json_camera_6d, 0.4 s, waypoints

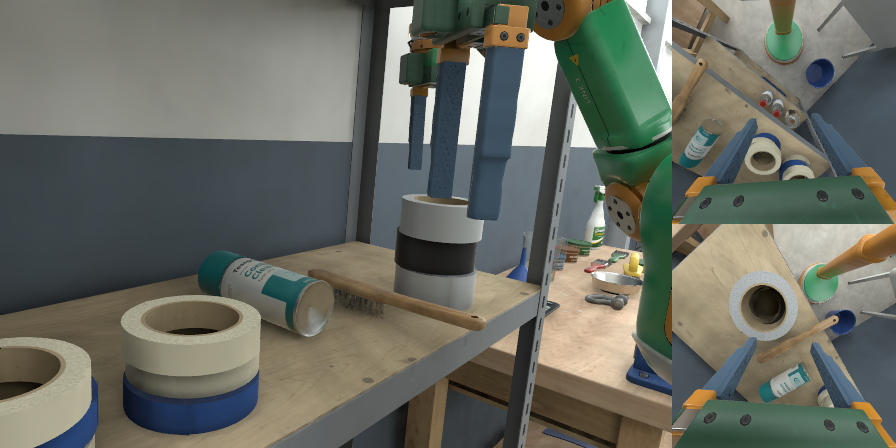R 119 -79 710, -5 99 17, 21 17 -96, 80. L 84 -23 371, -7 98 19, 10 19 -98, 80. Camera 245, 7 -98 -19
{"right": {"position": [0.119, -0.079, 0.710], "rotation": [0.978, 0.010, 0.210, 0.205, 0.171, -0.964], "gripper": 0.080}, "left": {"position": [0.084, -0.023, 0.371], "rotation": [0.992, 0.050, 0.114, 0.102, 0.194, -0.976], "gripper": 0.080}}

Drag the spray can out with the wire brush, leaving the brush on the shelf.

{"right": {"position": [0.116, -0.062, 0.698], "rotation": [0.880, -0.079, 0.468, 0.473, 0.082, -0.877], "gripper": 0.080}, "left": {"position": [0.084, -0.023, 0.371], "rotation": [0.992, 0.051, 0.114, 0.102, 0.195, -0.975], "gripper": 0.080}}
